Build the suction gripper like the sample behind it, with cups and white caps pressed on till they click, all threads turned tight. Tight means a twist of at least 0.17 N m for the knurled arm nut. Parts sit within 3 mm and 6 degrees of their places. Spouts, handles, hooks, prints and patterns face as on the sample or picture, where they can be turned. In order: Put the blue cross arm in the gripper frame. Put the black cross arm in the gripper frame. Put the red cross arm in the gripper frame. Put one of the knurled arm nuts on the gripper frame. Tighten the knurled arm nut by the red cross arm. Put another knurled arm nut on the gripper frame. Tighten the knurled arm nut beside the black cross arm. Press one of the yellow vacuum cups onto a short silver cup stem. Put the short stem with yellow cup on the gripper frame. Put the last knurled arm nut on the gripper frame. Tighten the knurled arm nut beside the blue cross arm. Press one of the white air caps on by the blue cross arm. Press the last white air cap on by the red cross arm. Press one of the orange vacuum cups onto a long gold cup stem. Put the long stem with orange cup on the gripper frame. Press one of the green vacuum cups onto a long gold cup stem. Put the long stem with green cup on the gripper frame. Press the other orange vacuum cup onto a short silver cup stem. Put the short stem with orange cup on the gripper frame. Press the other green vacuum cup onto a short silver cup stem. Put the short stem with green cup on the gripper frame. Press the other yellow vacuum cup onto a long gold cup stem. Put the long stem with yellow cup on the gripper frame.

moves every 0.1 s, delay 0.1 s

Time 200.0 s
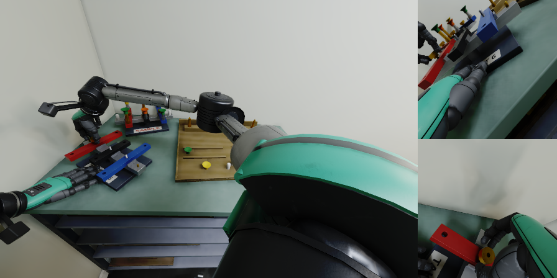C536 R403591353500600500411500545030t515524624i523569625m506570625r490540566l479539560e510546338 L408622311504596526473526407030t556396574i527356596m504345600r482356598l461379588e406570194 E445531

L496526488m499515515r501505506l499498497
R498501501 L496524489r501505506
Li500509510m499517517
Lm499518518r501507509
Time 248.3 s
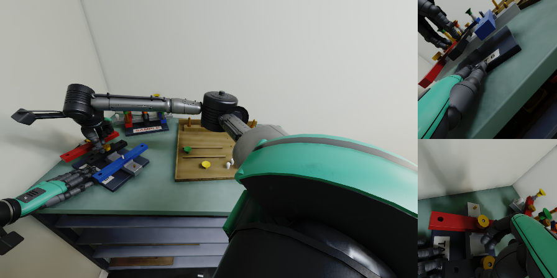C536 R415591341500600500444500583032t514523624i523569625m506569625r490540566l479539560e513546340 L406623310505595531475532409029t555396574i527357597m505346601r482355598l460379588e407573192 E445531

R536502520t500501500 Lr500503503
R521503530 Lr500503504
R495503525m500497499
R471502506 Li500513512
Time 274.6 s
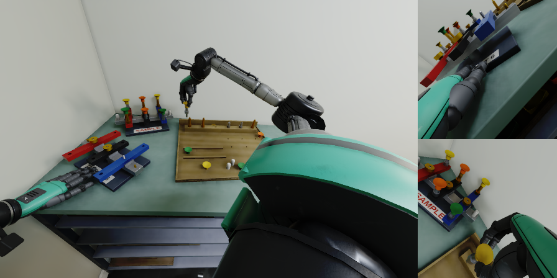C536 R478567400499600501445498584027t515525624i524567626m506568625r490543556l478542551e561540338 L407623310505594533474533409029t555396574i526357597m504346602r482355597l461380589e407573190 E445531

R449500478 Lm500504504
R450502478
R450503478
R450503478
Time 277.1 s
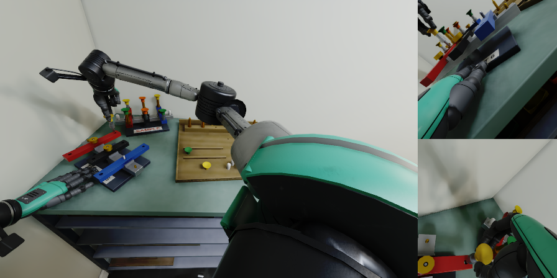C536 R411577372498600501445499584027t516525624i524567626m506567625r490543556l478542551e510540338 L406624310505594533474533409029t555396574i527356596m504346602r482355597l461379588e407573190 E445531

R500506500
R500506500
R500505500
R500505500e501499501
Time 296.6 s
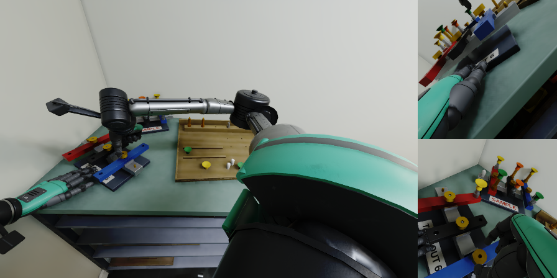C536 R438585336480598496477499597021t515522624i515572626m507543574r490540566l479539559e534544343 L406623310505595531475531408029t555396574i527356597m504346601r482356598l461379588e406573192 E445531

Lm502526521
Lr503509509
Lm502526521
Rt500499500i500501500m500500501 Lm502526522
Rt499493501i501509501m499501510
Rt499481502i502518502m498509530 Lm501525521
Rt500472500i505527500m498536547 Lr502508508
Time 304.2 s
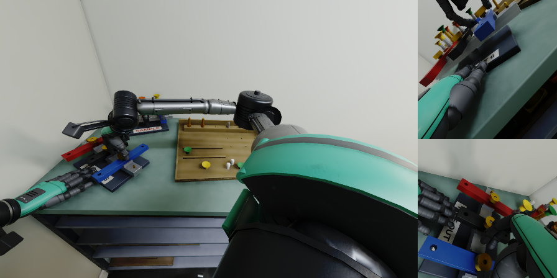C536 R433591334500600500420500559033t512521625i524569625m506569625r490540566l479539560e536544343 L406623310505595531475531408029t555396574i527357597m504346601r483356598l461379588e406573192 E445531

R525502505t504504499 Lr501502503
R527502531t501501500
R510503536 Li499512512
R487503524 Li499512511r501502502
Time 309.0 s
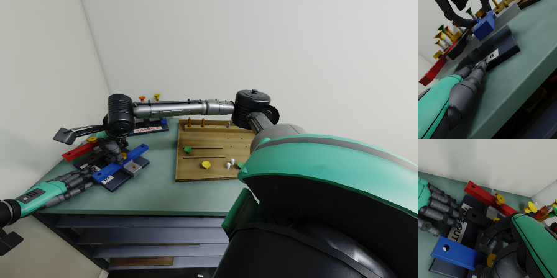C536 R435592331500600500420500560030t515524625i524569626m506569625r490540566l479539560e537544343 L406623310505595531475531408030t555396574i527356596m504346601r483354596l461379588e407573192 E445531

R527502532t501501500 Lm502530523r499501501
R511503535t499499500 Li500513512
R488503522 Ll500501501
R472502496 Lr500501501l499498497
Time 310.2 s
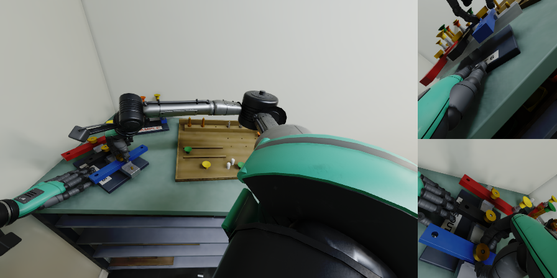C536 R437592336500600500420499560029t515525624i524569626m506569625r490540566l479539560e540544343 L406623309505595532476532408029t555396574i526357597m504346601r482355597l461380588e406573191 E445531

Li503511510m503528522
Lm503528522
Lr500501502
R499501503
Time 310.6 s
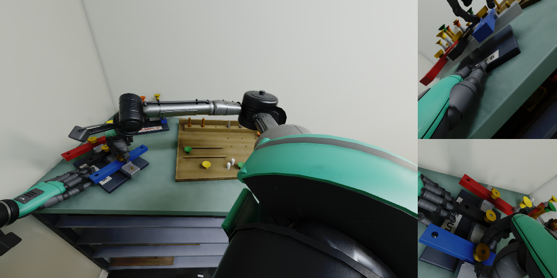C536 R437592336500600500420500560030t515525624i524569626m506569625r490540566l479539560e540544343 L406623309505595531476532408029t555396574i526357597m504346601r482355597l461380588e406573191 E445531

hold
R499502503 Lm503527522r501504504
Lr501505504
R499502503 Lr501504503
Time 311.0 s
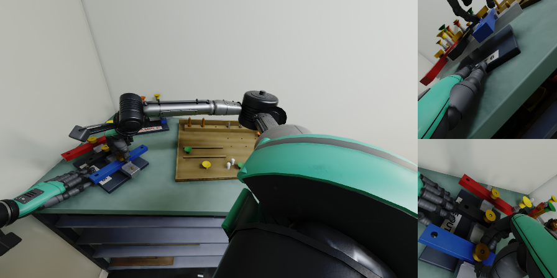C536 R438592336500600500420500560030t515525624i524569626m506569625r490540566l479539560e541544343 L406623309505595532476532408029t555396574i527357597m504346602r483355598l461380588e406573191 E445531

Lr500501500
R498502501 Lr500501501
R497502498 Lr500502502
R496502497
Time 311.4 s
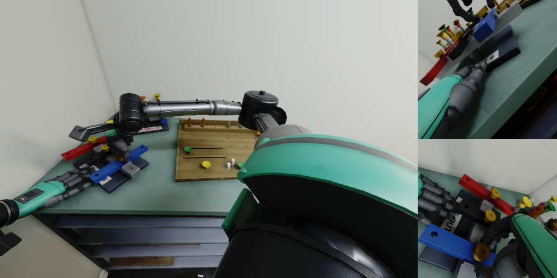C536 R437592335500600500420500560030t515525624i524569626m506569625r490540566l479539560e540544343 L406623309505595532476532408029t555396574i527357597m504346601r483355597l461379588e406573191 E445531

R497501499
Li503510510m503528522
Lr500502503
hold
Rt500506500i500493500m500494500
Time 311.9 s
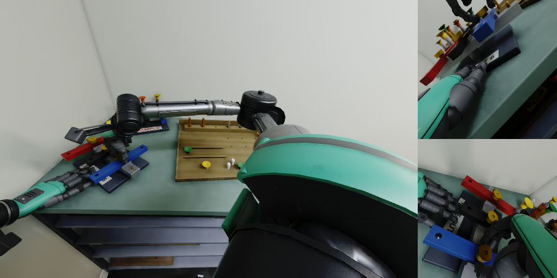C536 R437592334500600500420500560030t515525624i524569626m506569625r490540566l479539560e540544343 L406623309505595531476532408029t555396574i527357597m504346601r483355597l461379588e406573191 E445531

Rt500511500i500488500m500489500 Lr500501502
Rt500505499i499497499m500498499
Rt501514495i498493497m500494497r500500498l500500498
Rt503527489i497488495m499489494r500500497 Lm503529522r499501501
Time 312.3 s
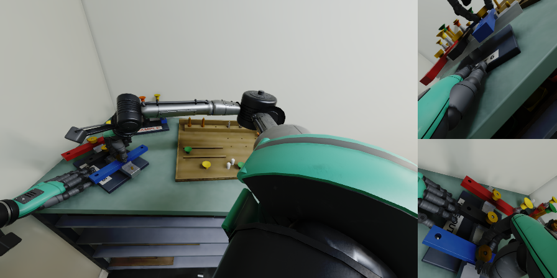C536 R437592334500600500420500560022t515528625i524565626m506565626r490540566l479539560e540544343 L406623309505595532476532408029t555396574i527357597m505346601r483355597l461379588e407573191 E445531

Rt504532486i498484494m499485493l501500497
Ri498484494r500500497l501501497 Lr499501500
Rt503531487i498482494m500484494r500500497
Rm500485494l501500498
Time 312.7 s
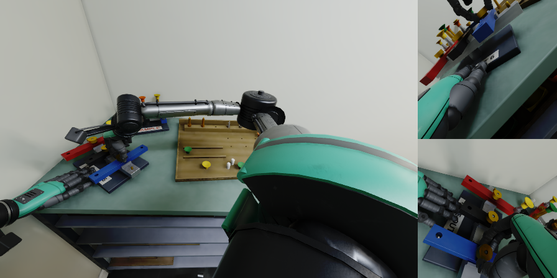C536 R437592334500600500420500560018t515531623i524564625m506564624r490540563l479540556e540544343 L405623309505595532476532408029t555396574i527357597m505346601r482355597l461379588e406573191 E445531

Ri497483494r500500497l500500498 Lr500502502l500501501
Ll499498497
R498501502500504500500t504532486r500501497l500500498 Lr500503503
R498501502500512500500 Lm503528522
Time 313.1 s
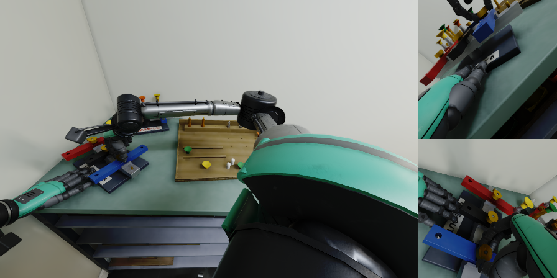C536 R437592334500600500420500560018t515531624i525563625m506564625r490540559l479540554e539544343 L406623309505595532476532408029t555396574i527357597m505346601r482355597l461380589e406573191 E445531

R498501503500518499500r500501498l500501498 Lr500503503
R498501503499520499500 Lr500503504
R498501503500520500500 Li503510509l500498497
R499501503500520500500r499501499l500501499
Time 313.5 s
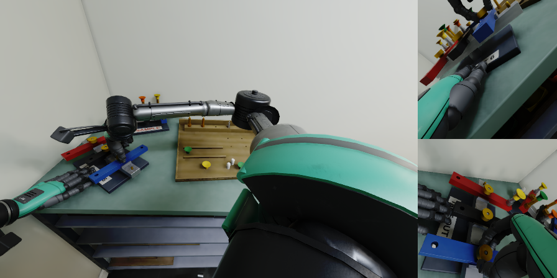C536 R437592334500600500437500578017t514531624i525563625m506564625r490541557l478541552e533544343 L406623309505595532476532408029t555396574i527357597m505346602r482356598l460379588e407573191 E445531

R499501503500520500500e480497498 Lm503527522r500502502
R498501503500520499500
R498501503500520499500t507532486m499485493r500501499 Li502510510
R499501504500521500500 L504524497487502502500r500502502
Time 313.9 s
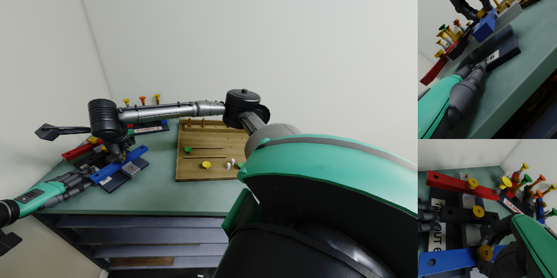C536 R437593334500600500462500592017t512531624i525563625m506564625r490542557l478542551e525544343 L405624309505595531476532408029t555396574i527357597m505346601r482355597l461380588e407573191 E445531

R499501504500521500500
R499501504500520499500t509532486r500501500
R499501504500520499500 Li502510510r500502503
R499501504500520500500t511533485e481497495 Lm502529523
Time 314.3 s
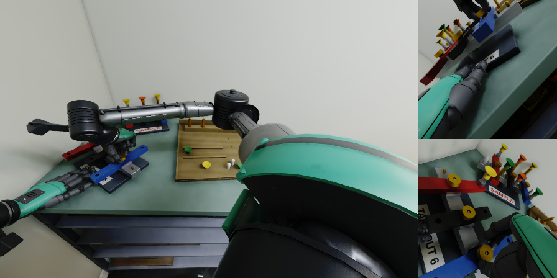C536 R437593334500600500490500599017t511531623i525562625m505564625r490543556l478542551e518545341 L406624309505595531476532408030t555396574i527356596m505346601r482355597l461380588e407573191 E445531

R499501504500521500500e482489495
R499501504500521499500e481484494 Li502510511
R499501504500518499500t513532485e485485495 Lr500502502
R500501504499512500500e490488496
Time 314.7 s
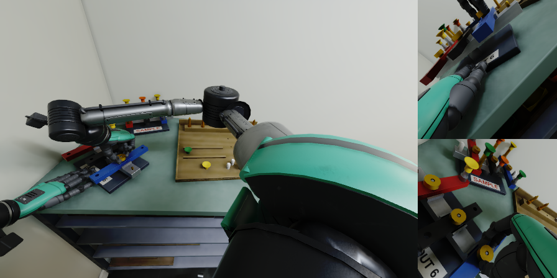C536 R436593334500600501519499598016t509531623i525562625m505564625r490543556l478542551e510540339 L406624309505595531476532408030t555396574i527356597m505346601r482355597l461380588e407573191 E445531

R500500504499509500500t516533485i496485494e493493497 Li502509509m502530523
R500500504499508500500e496494498 Li502510510
R499501504500507499500e493495497 L504524498r500502503
R499501503500507499500e494494497
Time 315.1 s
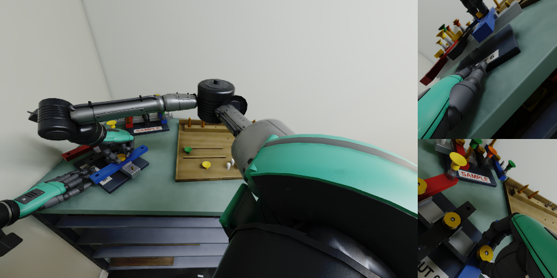C536 R436593334499600500531500595016t509531623i525562625m506563624r490543556l478542551e508538338 L406623309505595532476532408029t555396574i527356597m504346601r482355597l461379588e406573191 E445531

R499501504499507500500t518533485i496484494 Li503509509
R499501504499507500500e494494497 Lr500501501
R499501504500508500500e495491497 Lr500502501
R499501504500508500500t519534484e495492497 Lr500502502
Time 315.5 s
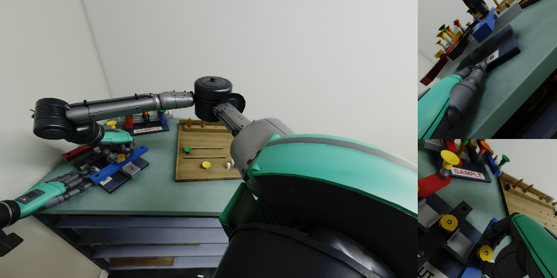C536 R436593334500600500539500592016t509531623i524562625m506563624r490543556l478542551e506535337 L405624309505595532476532408029t555396574i527356597m504346602r482355598l461379588e406573191 E445531

R499501504499507500500e495494497 Lr500501501
R499501504499507499500e495495497 Li502509508
R498501504499508499500e493495496
R499502503500498500500t521534484e502502501 L499502502500500500500r499501500
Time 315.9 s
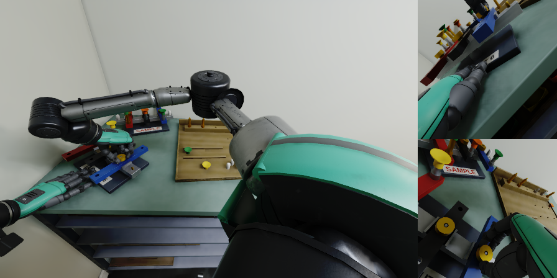C536 R436593334500600500548500588016t509531623i524562625m506563624r490543556l478542551e504533336 L405624310505595532476532408029t555396574i527357597m504347602r482356599l461379588e406573191 E445531

Lr499501499
Li501507506r500498496
Li499499499m500519513r500497496
Li499497498m500516511
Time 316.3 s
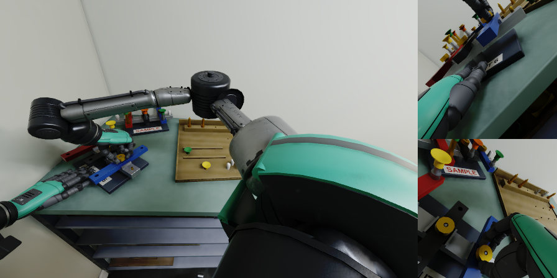C536 R436593334500600501544500590017t511531624i524562625m505562624r490543556l478542551e505534336 L405622310505593537477537410020t555396574i528365605m506356611r482359602l461379588e407574189 E445531

Rt511518494i498491497m500493497 Li499496497m500515511r500497496
R499501502t499500500i500499500m500499500e499496499 Li499494494m500514510l500501500
Rt500499500i500501500m500501500e499495499 Li499495495m500513510
Rt501499500i500502500m500502500 Li500496496m500513510l499498497
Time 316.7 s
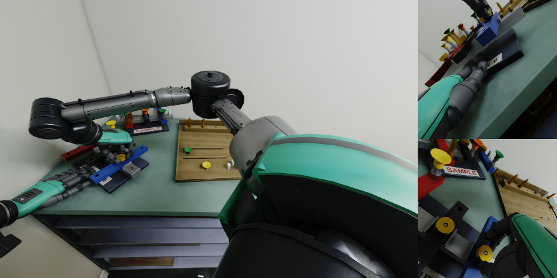C536 R437593334500600501545500590019t509529624i524563625m506563624r490543556l478542551e505533335 L405622310505593535476536410024t555396574i527360600m505354610r483359602l461380589e407574189 E445531

Rt502499500i500503500m500502500 Li500498498m500512509l499496495
Rt502498500i500503500m500503500 Lm500511509
Rt504492500i500508500m500508500r500498503l501498502 Lm500510508
Rt505491500i500506500r500497504l501497503 Lm500510508
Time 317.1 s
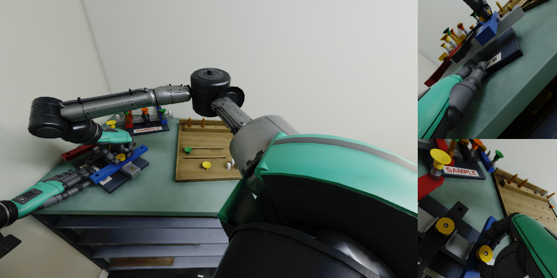C536 R437593334500600500545500589026t510526624i524567625m506567624r490543557l478541551e505532335 L405622310505594535476535409026t555396574i527357597m505352608r483359602l461380589e407573189 E445531

Rt504495500m501505500r500498506l500498505 Lm500509507
R500500499t502499501m501501501l500499504 L500506500m499510509
Rr500500503 Lm499509508
R500500499i500501500r500500502l501500502 Lm499508507
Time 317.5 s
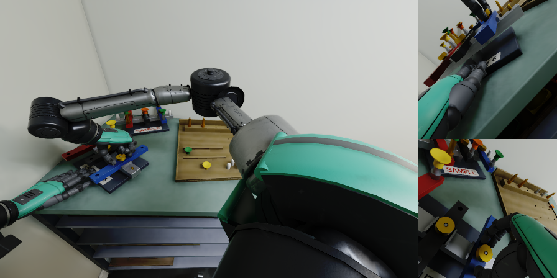C536 R437593333500600500545500589036t514520624i524571625m507572625r490540562l478539557e505532335 L405623309505594535476535409027t555396574i527357597m505351607r483359602l461380588e407573189 E445531

Rt501501500r500500502
Rr500500502l501500502 Lm499507506
R500500501t501504500i500498500m500497500r500500503l500500502 L500504500m500506506
R501492502500498500500t500506500i500496500m500495500r500500502e503492500 L500500499m500506506
R502483505500495500500i500496500m500495500e508486501 L499494497m500505505
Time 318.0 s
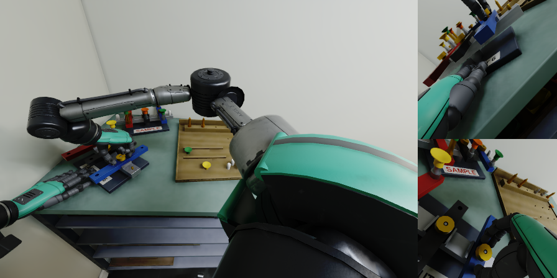C536 R437592333500600500545500589033t515523625i524571625m507570625r490540566l479539559e506531335 L406623309505594534476534409027t555396574i527357597m504350605r483358602l460380588e407573189 E445531

R508482512499490500500i500496500 L498488491497500500500m500504504
R516488520499485500500t500506499i499498500m500497499r500500499 L496483483m500504503
R523494523500481500500t500501500i500499500m500499500r500499500 L493478474498495499500m500496496
R526497523500480500500i500499500r500499500 L492474469497489499500m500493493
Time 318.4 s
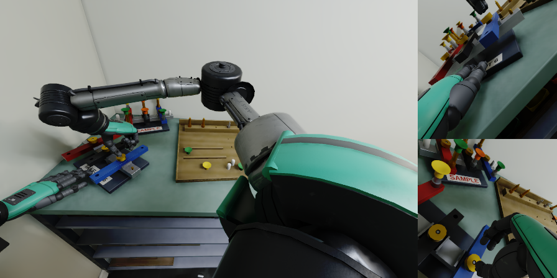C536 R441586339500600500529500596022t515529624i524567625m507566625r490540566l479539559e518528339 L404618304505595532477532408025t555396574i527357597m504355610r483358602l460379588e405569182 E445531

R528499520500481500500m500501500r500500501 L492467469496485498500m500493493
R529500518500481500500 L493460471495484498500m500496496
R530501516500481500500t500499500 L495455472495483498500
R531502515500481500500 L498455473495482498500m500499499
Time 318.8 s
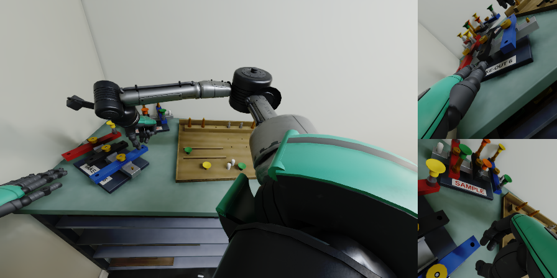C536 R453586348500600500501500600023t515528624i524566625m507566625r490540566l479539559e539531342 L401603291501596527497527404029t555396574i527357597m504347602r483358602l460379588e402559169 E445531

R532503512499481500500 L502455474495482497500e499477479
R532504510499481500500 L507455474495482497500e499477483
R532504509500481501500 L510455474495482498500e500478486
R533504508500481501500 L512456473495482498500e501479490
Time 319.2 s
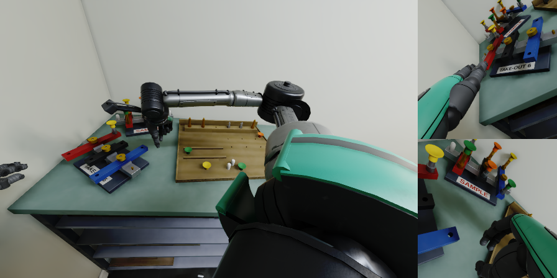C536 R466587353500600499473501596024t515527624i524566625m507566625r490540567l479539559e562538338 L402584279497598521523521405029t555396574i527357597m504347602r483358602l460379588e402549161 E445531

R534503506500481500500 L513455474495483497500
R534504504500481500500 L514456473495483497500l500501501
R533504503500481500500e543524469 L513456474494483497500l500498497
R533505502500481500500e538524467 L513456474494482497500
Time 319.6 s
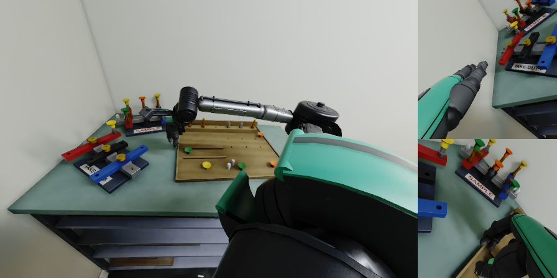C536 R480589356500600500448500586024t515527624i524566625m507566625r490540567l479539559e581547327 L407566268496599514547514413029t555396574i527357597m504347602r483358602l461380589e402541158 E445531

R533505502500481500500e534524465 L513456474494483497500
R534505500500480500500e529520464 L514456474494483497500
R534505499500480500500 L513456473495483497500
R534505498500481500500 L513457474495483497500
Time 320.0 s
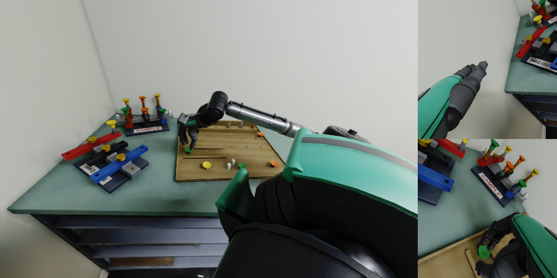C536 R495591356500600500426500568024t515527624i524566625m507566625r490540567l479539559e594556312 L412548257497600506569507428029t555396574i527357597m504346602r483358602l461379588e403531160 E445531

R534505497500481500500 L511463478495486498500e504473507
R533506496500480500500 L509471483495489498500e507471504
R533507495500480500500 L506483490e506480500
R533507495500481500500 L503493497498498499500
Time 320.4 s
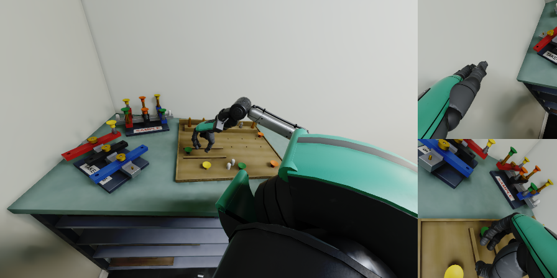C536 R509593355500600500411500545024t515527624i524566625m507566625r490540567l479539559e601560298 L416534248498600501582502442029t555396574i527357597m504346602r483358602l461379588e405520161 E445531

R533506494500481500500e506508478 L500499500
R532508493500480499500e504511481
R532509492500480500500
R531510492500481500500
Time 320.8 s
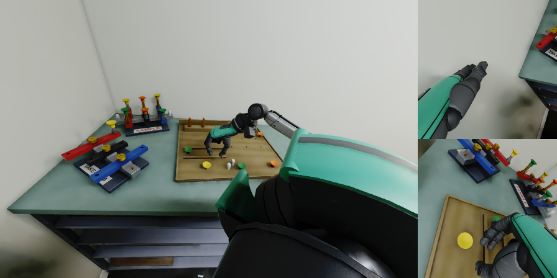C536 R523596352500600500402500519024t515527624i524566625m507566625r490540567l479539559e603564289 L416533247499600500582500443029t555396574i527357597m504346602r483358602l461379588e405520162 E445531

R527511492500483500500
R521512493500485499500
R512509496500490499500
hold
